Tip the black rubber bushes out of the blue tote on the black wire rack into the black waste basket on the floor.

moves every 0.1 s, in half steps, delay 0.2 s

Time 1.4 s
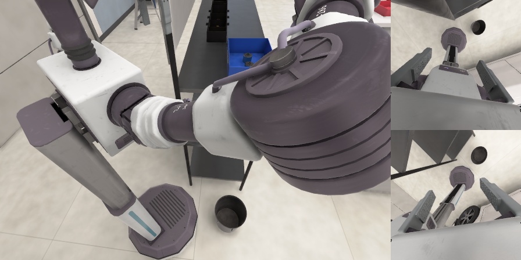C550 R548590344480593531572535440104e520524275 L466557409500600500571500430104e400491421

R463534527543476517500
R457530540545470518500
R452526553548466517500
R448524567552462515500
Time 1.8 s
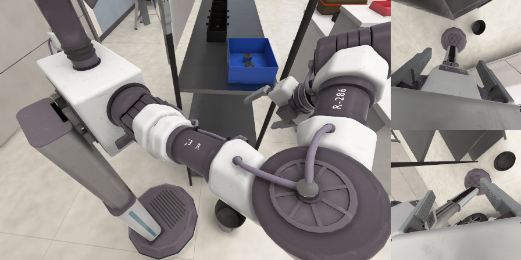C550 R544596346465580550573556461104e525545264 L466557409500600500571500430104e400491421

R449518576555458510500
R452514583553458504500e551612547
R456512588549460500500e552594564
R458508592546462493500e552574576
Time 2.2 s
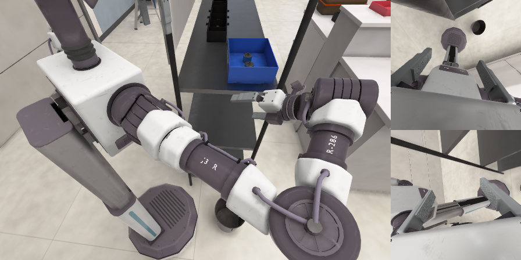C550 R533601360441552562570570509104e534570265 L466557409500600500571500430104e399491421

R461506591542464488500e548552583
R459506590537466485500e546536589
R457504591535466481500e548514595
R452502586533464480500e541496598
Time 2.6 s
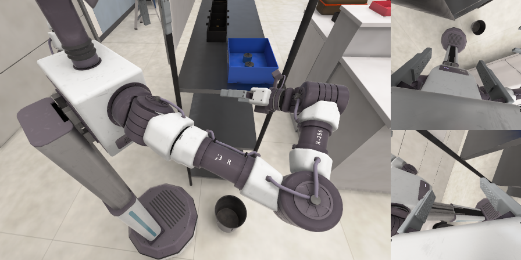C550 R526603378426536557566558548104e544586279 L466557409500600500571500430104e399491421

R450502582531464477500e537482600 L496498500
R451502576527466474500e531470599
R453504570524468472500e526458596
R455506562520468470500e518444593
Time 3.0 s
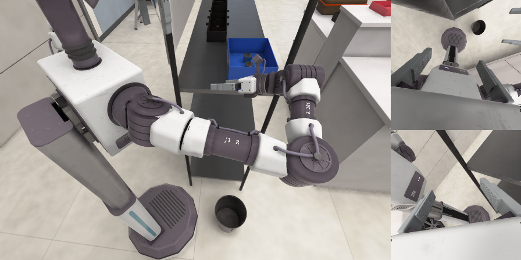C550 R518604394419534547558539572104e553586299 L466557409500600500571500430104e399491421

R460508555518468467500e512436592
R466508547516472465500e505434580
R473510540515474467500e497428571
R483510532513476468500e491426565
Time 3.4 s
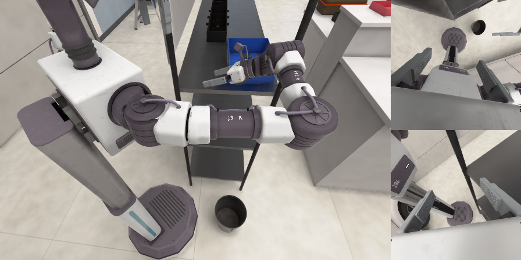C550 R509606408418547532543513590104e557576318 L466557409500600500571500430104e399491421

R492510525510478469500e488428558
R498510522509480470500e485432552
R503508518508482472500e481436547
R507506516505484473500e482442538
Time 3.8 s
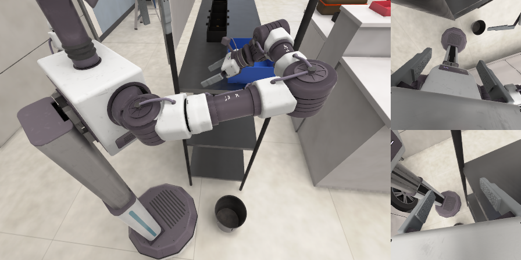C550 R506608414423560524530499596104e555562330 L466557409500600500571500430104e400491420

R507504511506486475500e480444530
R509502508504490479500e481454524
R510500503503492483500e484464518
R508500502503494488500e488474516
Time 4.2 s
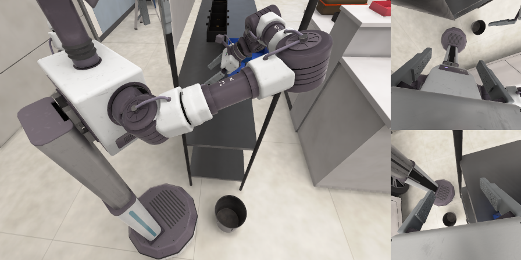C550 R508610417434573519516489598104e552550338 L466557409500600500571500430104e400491420

R505500503501496491500
hold
R499498502499500497500
R497498498501500498500
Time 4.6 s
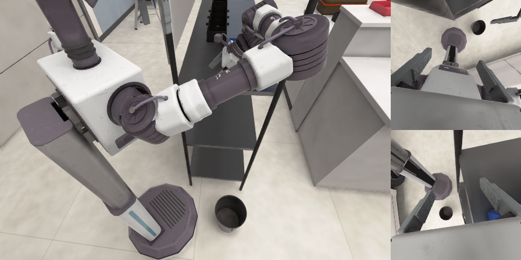C550 R510610418439577517511487598104e549544340 L466557409500600500571500430104e400491421

R497498498
hold
hold
hold
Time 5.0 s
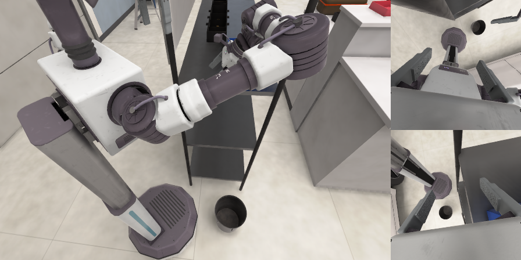C550 R511610418440578517511487598104e549544340 L466557409500600500571500430104e400491421

hold
R493498500
hold
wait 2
R515492509499500495460
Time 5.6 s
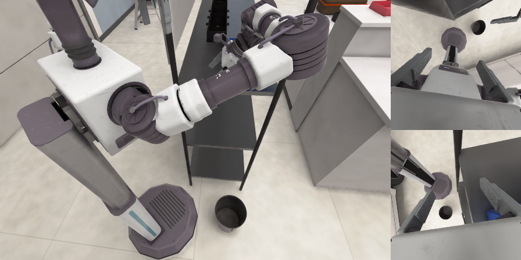C550 R510610418440578517511487598104e549544340 L466557409500600500571500430104e400491421

R541488521496500488460
R567484536494500480460
R582486545492502474460
R593488554494502468460
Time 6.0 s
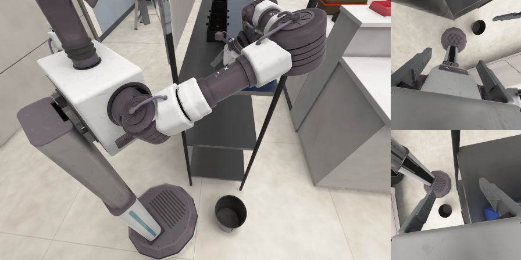C550 R514608420443580517511487599098e547541343 L466557409500600500571500430104e400491421

R594496553494502468463
R586504548494502468500
R574510543494502471500
R556510532494502475500
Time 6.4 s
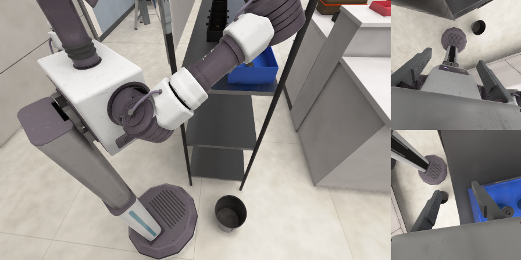C550 R532607430458590513510490599063e537533359 L466557409500600500571500430104e400491421

R539510521497502482500
R520506510
R506502501500500496500
R499500497
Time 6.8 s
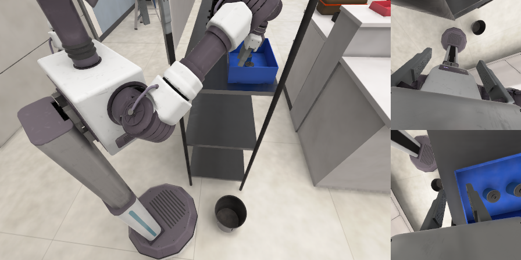C550 R544609437474596510509492599044e528532372 L466557409500600500571500430104e399491421

hold
hold
hold
hold
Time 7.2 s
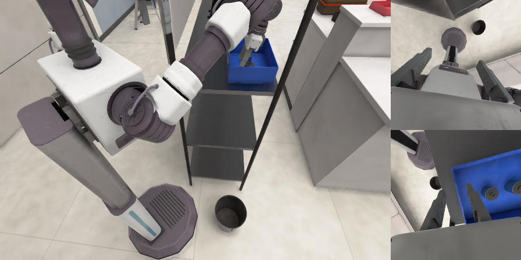C550 R545609438475596510509492599044e528533373 L466557409500600500571500430104e399491421

R498500496
hold
hold
hold
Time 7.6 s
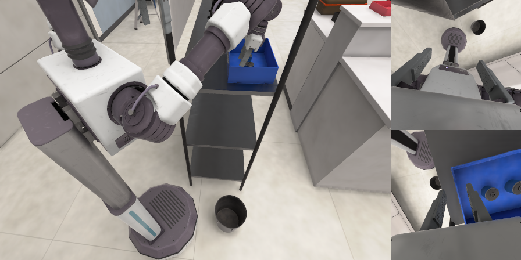C550 R545609438476596510509492599044e528533373 L466557409500600500571500430104e399491421

hold
R496518500497502501500
R496540500496502500500
R497568501493502500500
R499580502492502502487
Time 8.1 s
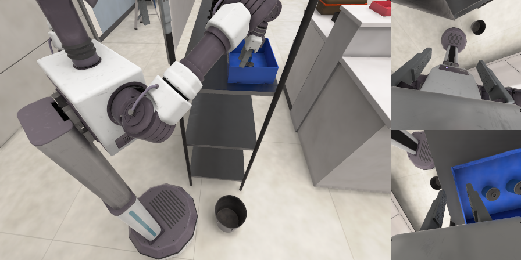C550 R545610438475596510510492599044e528533373 L466557409500600500571500430104e399491421

R500578500492502502500
R499562497493500500479
R498542496
R498528496498500499500
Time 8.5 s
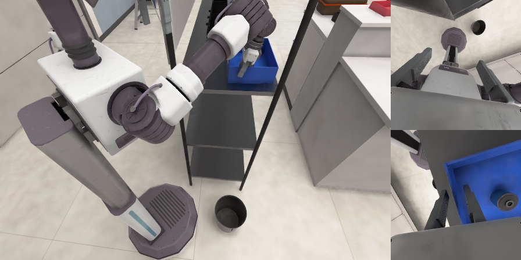C550 R546626439474597504511498599030e529542378 L466557409500600500571500430104e400491421

R498512496
hold
hold
R497498498500500500480
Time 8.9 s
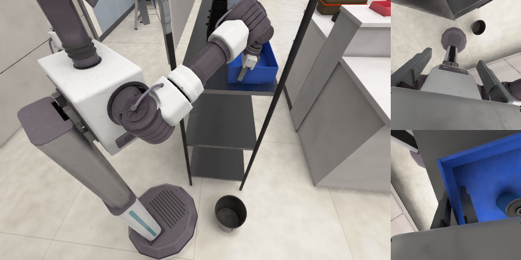C550 R546632438475597503511500599020e530546380 L466557409500600500571500430104e399491421

hold
hold
hold
hold
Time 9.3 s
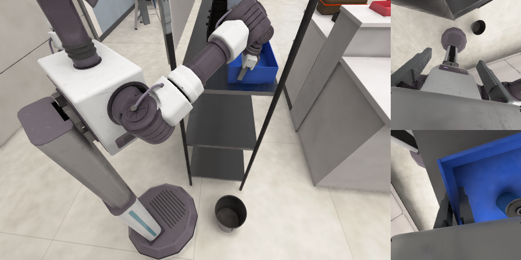C550 R546632438475597503511500599010e530546380 L466557409500600500571500430104e399491421

hold
hold
hold
hold
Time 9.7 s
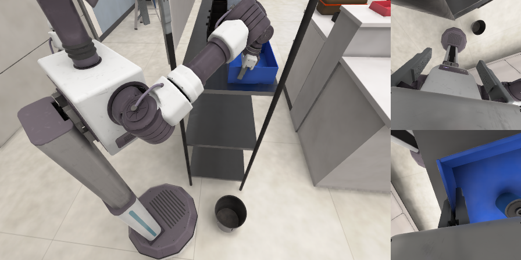C550 R546632438475597503510500599004e530546380 L466557409500600500571500430104e399491421

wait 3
R499496497
hold
hold
R499496497500502500500
hold
hold
R495488497
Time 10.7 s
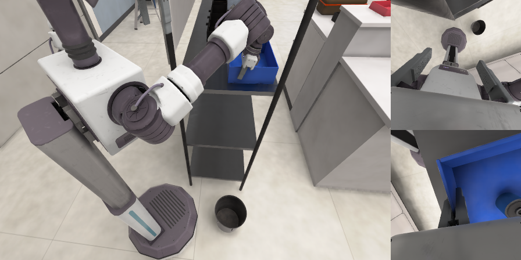C550 R546632438475597502510500599003e530546381 L466557409500600500571500430104e399491421

R491476495
R483462490
R474454484
R460446473507500497500
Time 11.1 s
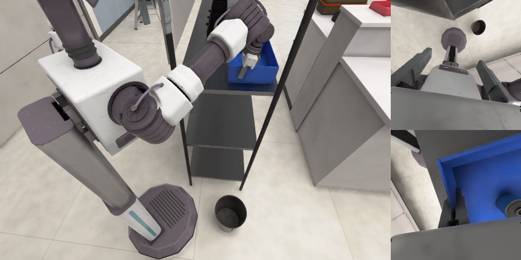C550 R546630438474597501511502599003e529546381 L466557409500600500571500430104e399491421

R448438462507502497500
R432438447505504499500
R421440438504506500500
R416446430504508500500
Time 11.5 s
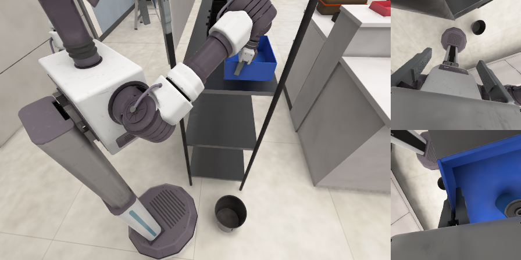C550 R539621433474597500512503599003e530537373 L466557410500600500571500430104e399491421

R417448428504508500500
R419452425503510502500
R420454423503512502500
R423458418501516503500e519490411
